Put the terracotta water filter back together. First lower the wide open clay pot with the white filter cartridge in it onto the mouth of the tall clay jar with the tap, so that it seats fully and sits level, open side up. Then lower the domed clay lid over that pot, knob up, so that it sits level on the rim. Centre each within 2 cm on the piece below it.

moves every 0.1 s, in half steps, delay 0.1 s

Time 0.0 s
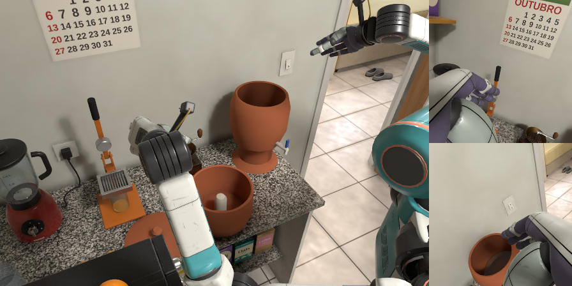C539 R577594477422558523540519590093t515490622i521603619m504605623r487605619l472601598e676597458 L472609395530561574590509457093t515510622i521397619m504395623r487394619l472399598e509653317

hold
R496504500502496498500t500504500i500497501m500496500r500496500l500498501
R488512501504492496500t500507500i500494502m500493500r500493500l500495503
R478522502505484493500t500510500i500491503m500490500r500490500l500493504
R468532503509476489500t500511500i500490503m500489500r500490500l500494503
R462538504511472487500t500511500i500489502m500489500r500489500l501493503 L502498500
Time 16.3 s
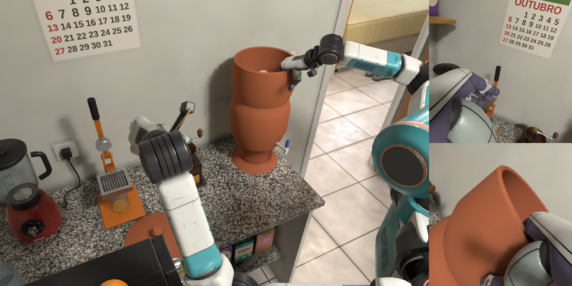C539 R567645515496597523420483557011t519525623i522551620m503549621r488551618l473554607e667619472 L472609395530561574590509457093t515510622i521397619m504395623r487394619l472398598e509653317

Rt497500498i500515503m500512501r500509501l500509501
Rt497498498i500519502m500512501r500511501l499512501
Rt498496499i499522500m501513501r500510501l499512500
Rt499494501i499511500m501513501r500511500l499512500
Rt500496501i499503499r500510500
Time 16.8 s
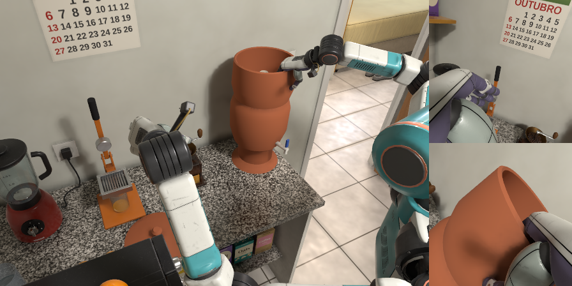C539 R567645515496597523420483557031t515522621i522572624m503565622r488564619l473568608e668619472 L472609395530561574590509457093t515510622i521397619m504395623r487394619l472398598e509653317

Rt500499500l500505499
Rt500502500i500498500
hold
Rt500502500
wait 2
R500480500t500497500i500503500m500504500r500504500l500504499
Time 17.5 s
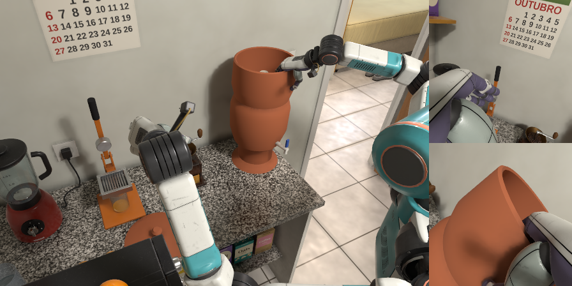C539 R567645515496597523420483557038t515521622i521574623m504574623r488574619l473576607e668619472 L472609395530561574590509457093t515510622i521397619m504395623r487394619l472398598e509653317

R500458500t500493500i500507500m500507500r500507500l500507499
R502434500505500506500t500493500i500507500m500507500r500508500l500507499
R502418496509498513500t500495500r500505500
R494410484514494519500
R481418472518492520500
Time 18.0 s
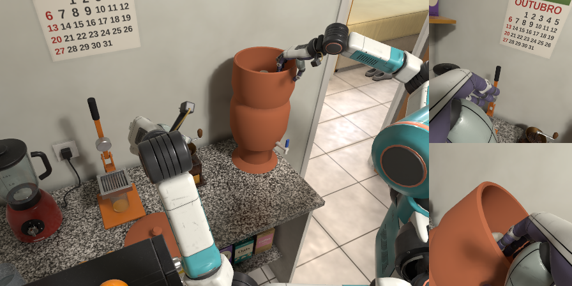C539 R567632515491596527420477556052t515514622i521581623m504581623r488582619l473583606e667619472 L472609395530561574590509457093t515510622i521397619m504395623r487394619l472399598e509653317

R455450450513492515500
R433482430505492506500
R422502423502490500500
R422510425502488498500
R429522426502484496500
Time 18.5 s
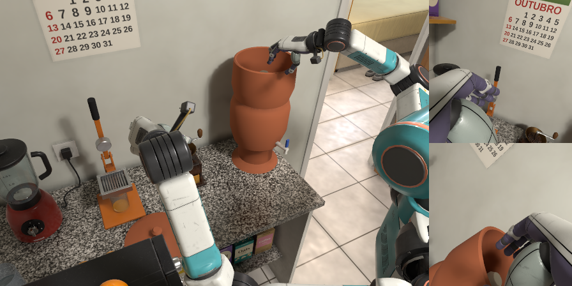C539 R554620500479592534419464547053t515514622i521582623m504582623r488582619l473584606e655626478 L472609395530561574590509457093t515510622i521397619m504395623r487394619l472398598e509653317

R431534426502478496500
R433546430501472494500
R437554434501468494500
R442560437501466494500
R444564441501464494500
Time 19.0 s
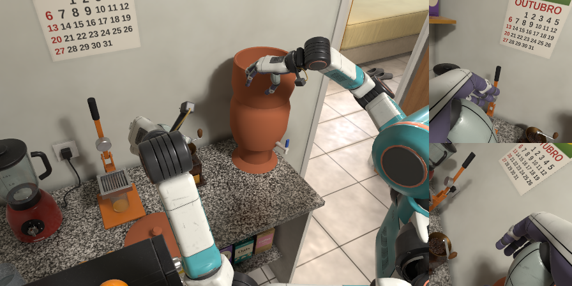C539 R535631480476592530409468527053t515514622i521582623m504582623r488582619l473584606e633639483 L472609395530561574590509457093t515510622i521397619m504395623r487394619l472398598e509653317

R447566447501464494500
R451568448503464492500
R449568449503464492500
R445570449501466494500
R441570451501468494500
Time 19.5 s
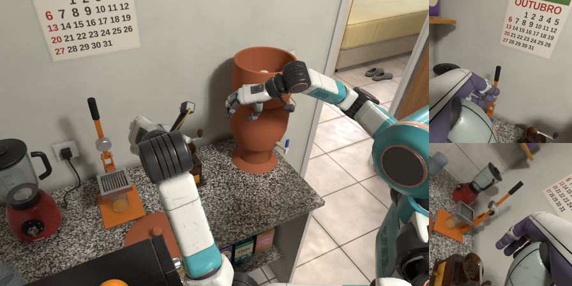C539 R520649465474593524403475494053t515514622i521582623m504582623r488582619l473584606e623648482 L472609395530561574590509457093t515510622i521397619m504395623r487394619l472399598e509653317

R437570452501470494500
R433568452502472496500
R431568452502476498500
R429566455502480498500
R428564457502482496500
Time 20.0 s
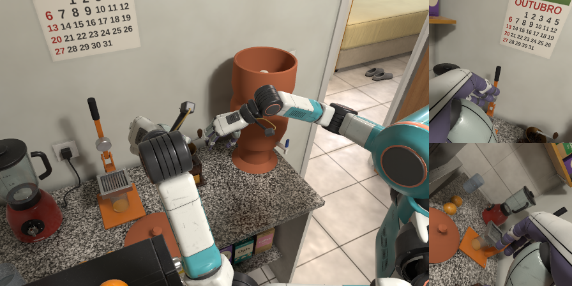C539 R502669451473594519408480468053t515514622i521582623m504582623r488582619l473584606e607660477 L472609395530561574590509457093t515510622i521397619m504395623r487394619l472399598e509653317

R424560459502484498500
R422560459502486498500
R420558461500490500500e432518460
R418556462500492500500
R418558464502494500500
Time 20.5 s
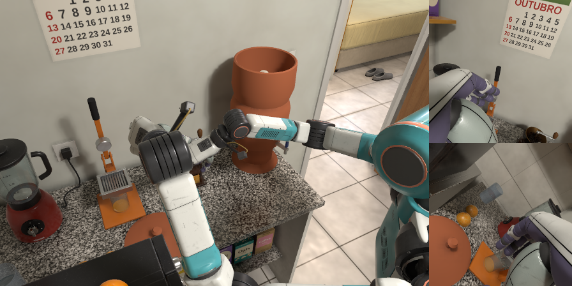C539 R481686439474595516413483454053t515514622i521582623m504582623r488582619l473584606e589668467 L472609395530561574590509457093t515510622i521397619m504395623r487394619l472398598e509653317

R420560463502494500500
R424564465500492500500
R430570466500492500500
R437578470500494500500
R445584473500494500500
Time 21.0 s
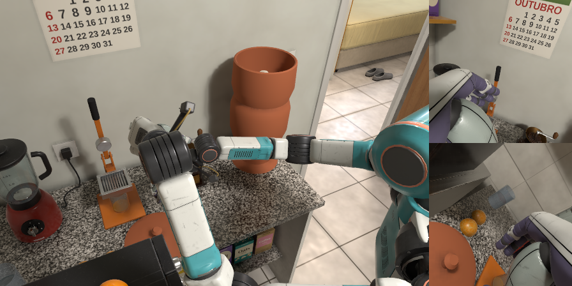C539 R458706428474596514416485447053t515514622i521582623m504582623r488582619l473584606e568673448 L472609395530561574590509457093t515510622i521397619m504395623r487394619l472398598e509653317

R458582478500494500500
R468576483502494500500
R481558488
R489538493500498502500
R496518498
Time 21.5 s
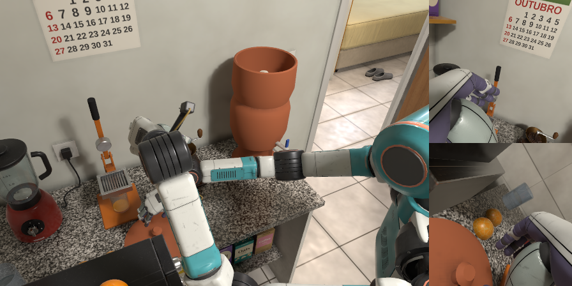C539 R449726423474596514419486443053t515514622i521582623m504582623r488582619l473584606e560675434 L472609395530561574590509457093t515510622i521397619m504395623r487394619l472399598e509653317

R500504498500500500500
hold
hold
R502516502
R502534504t500501500i500498500m500498500r500498500l500499500
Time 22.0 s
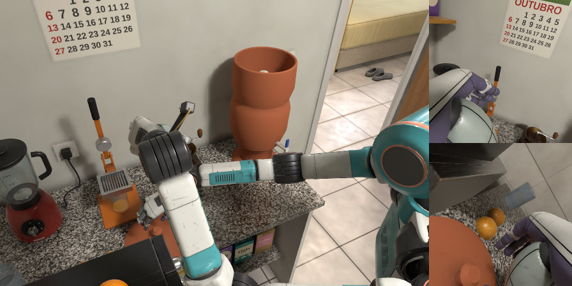C539 R449728422474596514419486443053t515514622i521582623m504582623r488582619l473584606e560675433 L472609395530561574590509457093t515510622i521397619m504395623r487394619l472398598e509653317

R502546504t500504500r500497500l500498501
R502546502t501515498i500492500m501495499
R502542502t500501500i500499500m500499500
R500534498t500508499i500495500m500496500
R500518498t499494501i500503500m500501500
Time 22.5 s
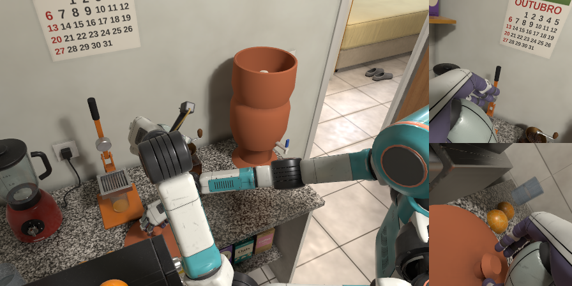C539 R449739423474596513419486443040t515522621i521576623m504578623r488580619l473582606e558677428 L472609395530561574590509457093t515510622i521397619m504395623r487394619l472398598e509653317

Ri500502500m500501500
R502500502
R502500502
Rt501502500i500498500m500498500r500498500l500498500
Rt501506500i500494500m500495500r500495500l500495501
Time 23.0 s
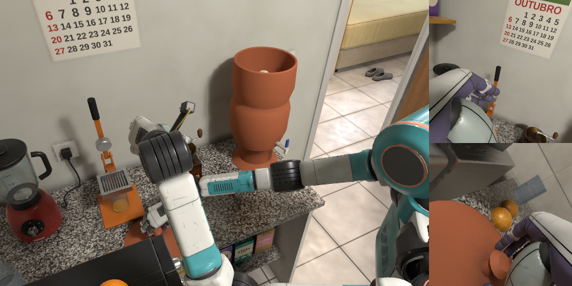C539 R449741423474596513419486443047t514516622i521579623m504579623r488580619l473582606e557677426 L472609395530561574590509457093t515510622i521397619m504395623r487394619l472398598e509653317

Rt500509500i500491500m500492500r500492500l500492501
Rt500511500i500489500m500490500r500490500l500492501
Rt500510500i500494500m500490500r500489500l500491501
Rt500503500i500499500m500495500r500495500l500493500
Ri500495499m500501500r500495500l500495500
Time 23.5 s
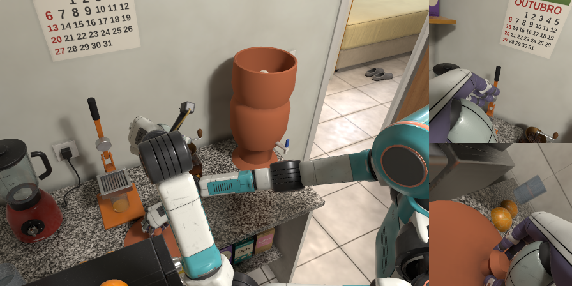C539 R449741423474596513419486443026t515528623i521570623m504567623r488567619l473570608e557676426 L472609395530561574590509457093t515510622i521397619m504395623r487394619l472398598e509653317

Rt502516494i499486497m500497498r500496500l500494500
Rt504531486i499477495m501492497r500496500
Rt506540477i499472491m501488495
Rt506539478
Rt505538479i497472491m500490496r500498500l500499500
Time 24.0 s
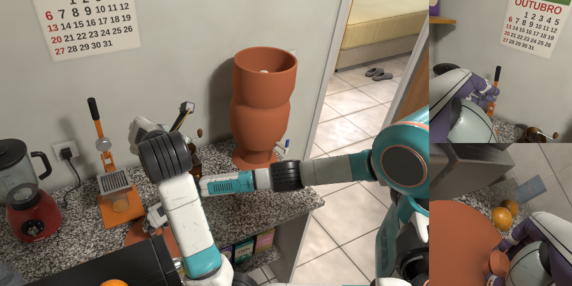C539 R449742423474596513419486443021t515530621i523568623m504565622r488562619l473563608e557677426 L472609395530561574590509457093t515510622i521397619m504395623r487394619l472398598e509653317

Rt504534482i495474492m500491497
Rt505530486i495477494m500492498
Rt506524489i498481495m500495498
Rt505517493i497485496m500497499
Rt504513496i499488498m500499500
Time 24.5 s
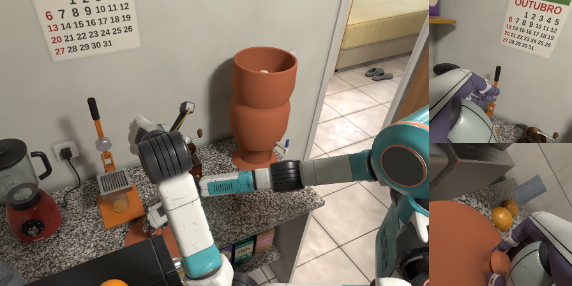C539 R449742423474596513419486443020t514531621i522568623m504564622r488560619l473563608e557677426 L472609395530561574590509457093t515510622i521397619m504395623r487394619l472399598e509653317

R500494500t503509497i499490498m501500500
Rt503507498i499492498m501501500
Rt502507498i499493498
Rt502510497
Rt502517495i500490498m500499500
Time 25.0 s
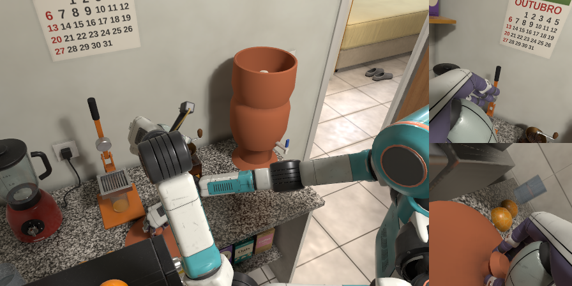C539 R449742423474596513419486443024t515527622i521567623m504565622r488560619l473562608e557677426 L472609395530561574590509457093t515510622i521397619m504395623r487394619l472398598e509653317

Rt503524491i499486497m500495498
R500484500t505534484i499479494m500491497
R502466500i499478494
R505444506500504500500t504530487m500493498
R507424513498508500500t503528488i499481495m500495498
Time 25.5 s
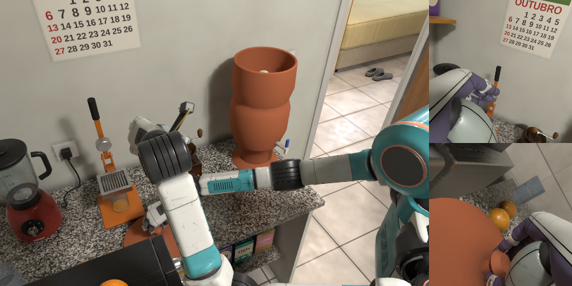C539 R449739423474596514419486443020t516530621i521567623m504564622r488560619l473562608e558677429 L472609395530561574590509457093t515510622i521397619m504395623r487394619l472399598e509653317

R510408523498514500500t503524490i498483495m500496498e524484560
R513398529500518500500t503520493i498485497m500497499e524478560
R513392533500520502500t503516494i499487497m501498499e521474552
R513390533498520502500t502515495i499487497e514470543
R515390533498520500500t501513496i499488498e510466539
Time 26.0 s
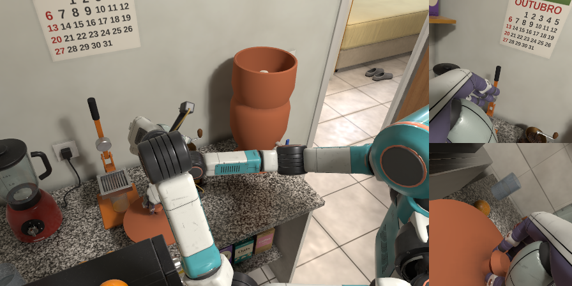C539 R451715430475595517412485454022t515529622i521568623m504564622r488560619l473562608e564673443 L472609395530561574590509457093t515510622i521397619m504395623r487394619l472399598e509653317

R517392534500518500500t501513496i499490498m500499499e507464535
R520394536500516500500t502517494i499488497m500498499e509462533
R522394540500514500500e509458531
R526396542500514500500
R528398543500512500500t503521492i500486497m500496499
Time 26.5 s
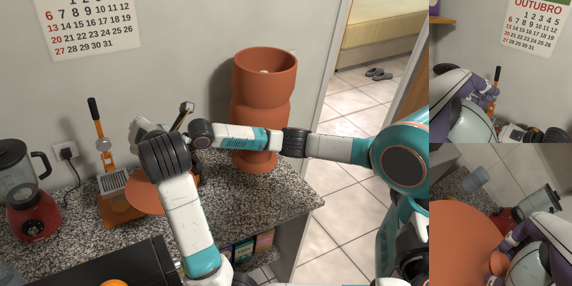C539 R457684441478595521406485471022t515529622i521566623m504565622r488560619l473562608e568661455 L472609395530561574590509457093t515510622i521397619m504395623r487394619l472398598e509653317

R530400545500510500500t503526489i500484496m500494498
R533402547500508500500t503528488i499482496
R535402549500508502500
R539404549500508502500t504525490r500499500l499499500
R539406549500506500500t504521492i499485496m500496499
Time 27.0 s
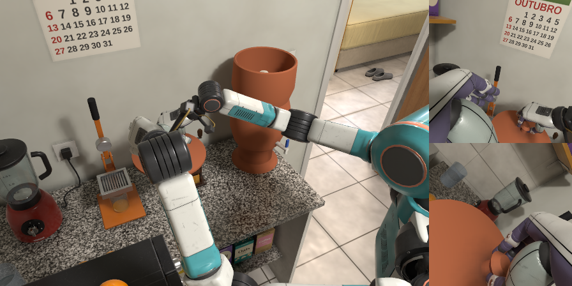C539 R464660453479595522404484479020t514530621i521566623m504564622r488560619l473562608e570652461 L472609395530561574590509457093t515510622i521397619m504395623r487394619l472398598e509653317

R541406550500504500500t504517494i500488497m500497499
R541406552500504500500t503513496i500490498m500498500
R543408552500504500500t502510497i500491498m501499499
R545410554500504500500e522448518
R548414556500506500500
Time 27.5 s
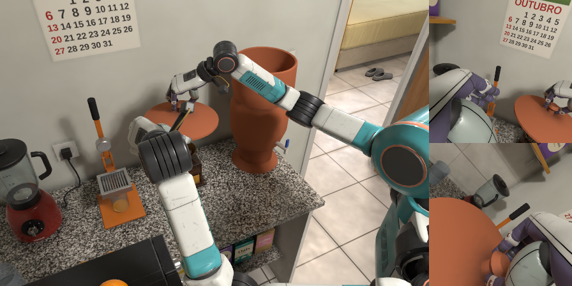C539 R476633469480595523403483484022t515528622i521567623m504565622r488559619l472561608e575637467 L472609395530561574590509457093t515510622i521397619m504395623r487394619l472399598e509653317

R552418557500510500500t502516495i499489498m500497499
R558422559500512500500t503524492i499486497m500495499
R562428562500514500500t503526490i499484496m500494498
R568436564500518500500t503524491
R573448565500522498500t502520493i499486497m500496499
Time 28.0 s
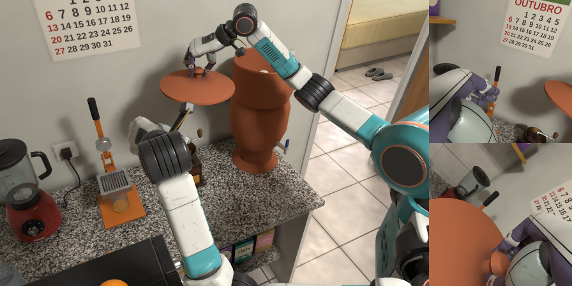C539 R489615485482595524402483492021t515529622i522567623m504564622r488559619l472561608e580627471 L472609395530561574590509457093t515510622i521397619m504395623r487394619l472398598e509653317

R577456565500526498500t502518494i499487497
R581466567500528500500t502517494i499488497m500497499
R583474566500530500500t502515496i499488498
R587484566500534498500t502513496i499490498m500497499
R587490564500536498500
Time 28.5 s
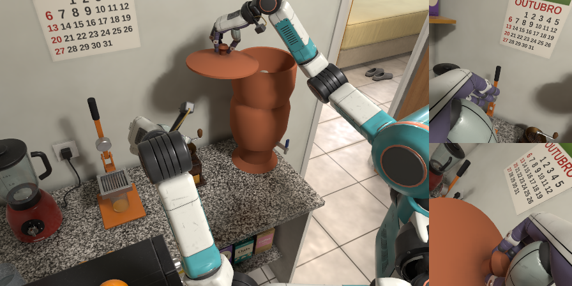C539 R512604506490595528403484520022t515528622i522567623m504564622r488559619l472561608e594623477 L472609395530561574590509457093t515510622i521397619m504395623r487394619l472399598e509653317

R587494566500536498500t502512496i499491498m500498499
R587496566500538498500t502511497i499492499m501499500e552494515
R587498564500536498500t501510498i499493499
R586502562500534498500t501512497i499492499
R576510555500530498500m500499499
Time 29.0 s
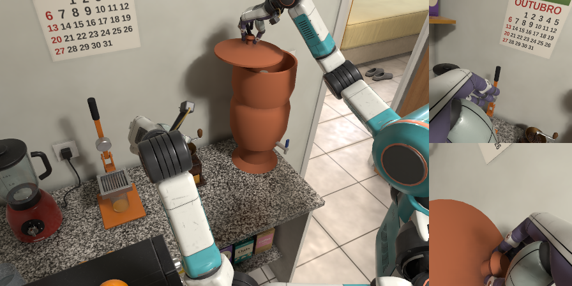C539 R536604525501596529416485552023t515527623i521566623m504564623r488559619l472561608e608623481 L472609395530561574590509457093t515510622i521397619m504395623r487394619l472398598e509653317

R561516544500522498500t501512497i499493499
R545522532500514498500t502511497
R532522521i500493499
R519514510t502513497i500492499
R508504503t501514496
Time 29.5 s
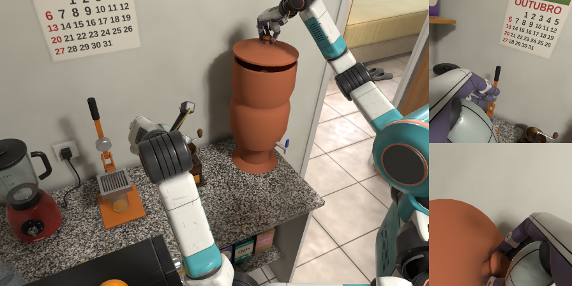C539 R549610535507596528424487564023t515527623i521566623m504564622r488559619l472561608e615626483 L472609395530561574590509457093t515510622i521397619m504395623r487394619l472398598e509653317

Ri499491498m500498499
hold
Rt502514496
R500496498t502517494m500497499
Rt503520493i500489498m500496499
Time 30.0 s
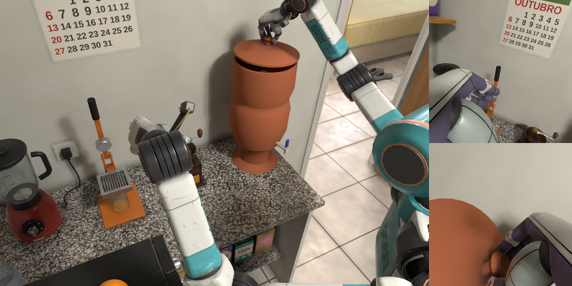C539 R550611535507596528424487563022t515528622i521566623m504564622r488559619l472561608e616626483 L472609395530561574590509457093t515510622i521397619m504395623r487394619l472398598e509653317

R500498496t503521493i499488498
Ri499486497m500495499
Rt502518494m500496499
R502496498t502516495i500488498m500497499
Rt501514496i500490498m500498499
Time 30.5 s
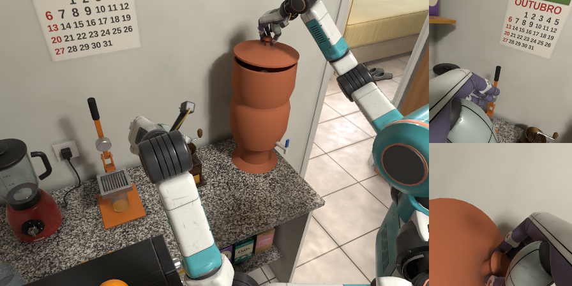C539 R550611535507596528424487563022t515528622i521566623m504564622r488559619l472561608e617626483 L472609395530561574590509457093t515510622i521397619m504395623r487394619l472398598e509653317

Rt501512496i499491498
R500500496502500498500t501511497i499492499m500499500
R498506496503500494500t501510497i499493499
R496512496503500492500t502512497
R496516496503500494500
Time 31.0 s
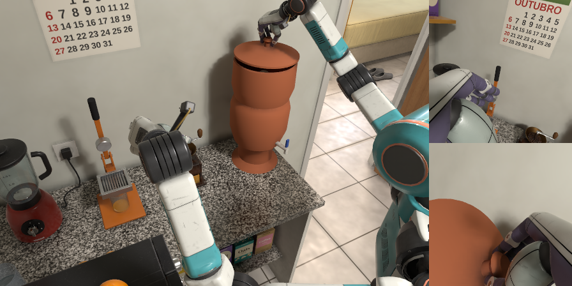C539 R549612535509595529424487563023t515527622i521566623m504564623r488559619l472561608e617627483 L472609395530561574590509457093t515510622i521397619m504395623r487394619l472398598e509653317

R500518496t501511497m501499499
R502518498t501508498i500495499
Rt500503500i500498500m500499500
R502500498t499500500i500501500m499500500
Rt500499500m499501500r500501500l500501500
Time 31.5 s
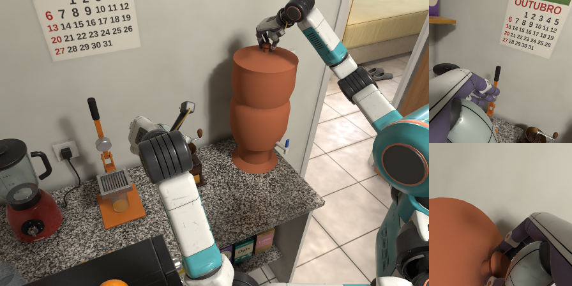C539 R549617535511594531423488563024t515527623i521567623m504564622r488559619l472561608e618629483 L472609395530561574590509457093t515510622i521397619m504395623r487394619l472399598e509653317

Ri500501500m500502500r500502500l500502500
Rt500499499i500501500l500502500
Rt500497499i500503499m500503500r500504500l500504500
Rt500494499i500509499m500507500r500509500l501507500
Rt500492500i500509499m500510500r500510500l500513499
Rt500493500i500508499m500510500r500514500l500515499
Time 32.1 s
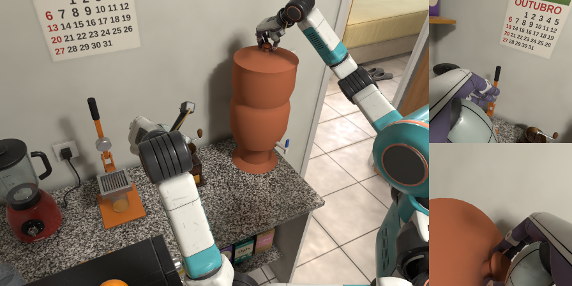C539 R549617535511594531423489563036t515521622i521574624m504570623r488566619l473568608e618629483 L472609395530561574590509457093t515510622i521397619m504395623r487394619l472398598e509653317

Rt500496500i500503499r500511500
hold
hold
hold
hold
R500482500t500497500i500503500m500503500r500503500l500503499
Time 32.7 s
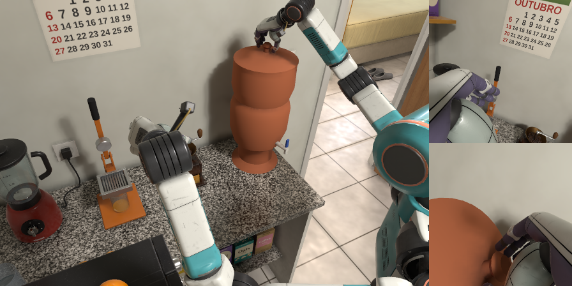C539 R549617535511594531423489563047t515516622i521578623m504579623r488579619l473581607e618629483 L472609395530561574590509457093t515510622i521397619m504395623r487394619l472398598e509653317

R502462498t500494500i500507500m500507500r500506500l500506499
R509442485502500502500r500506500
R517434466504498504500
R534448440509498507500
R547470421511496511500
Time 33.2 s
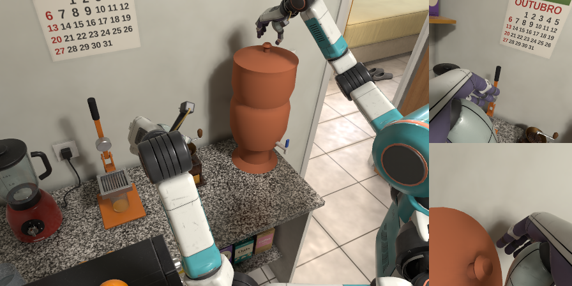C539 R550606531510594532423487562059t515511622i521585623m504585623r488585619l473586605e615625483 L472609395530561574590509457093t515510622i521397619m504395623r487394619l472399598e509653317

R548486419509494511500
R543490426507494511500
R531492445505496508500
R519496464504498504500
R508500481
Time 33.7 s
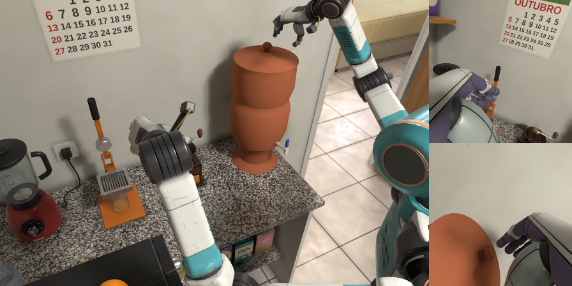C539 R561601513499591541423473557060t515510622i521585623m504585623r488585619l473587605e630628484 L472609395530561574590509456093t515510622i521397619m504395623r487394619l472398598e509653317

hold
hold
hold
hold
R502498500
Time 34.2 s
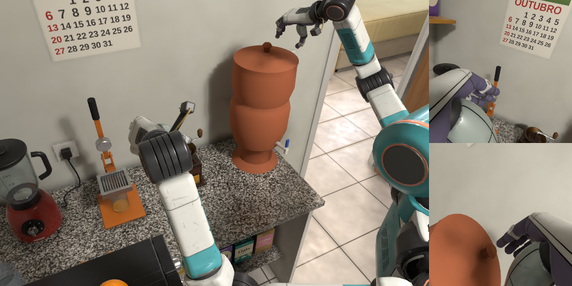C539 R562601511499591542423473557060t515510622i521585623m504585623r488585619l473587605e632628483 L472609395530561574590509457093t515510622i521397619m504395623r487394619l472398598e509653317

hold
hold
hold
hold
hold
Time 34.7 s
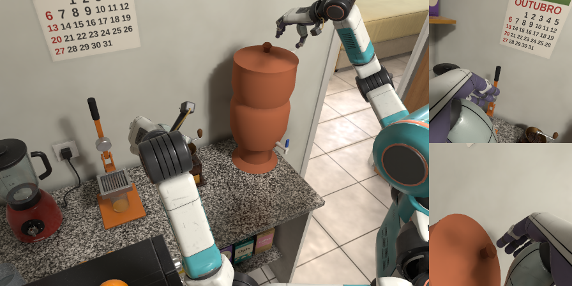C539 R562601511499591542422473557060t515510622i521585623m504585623r488585619l473587605e632628483 L472609395530561574590509457093t515510622i521397619m504395623r487394619l472398598e509653317

done
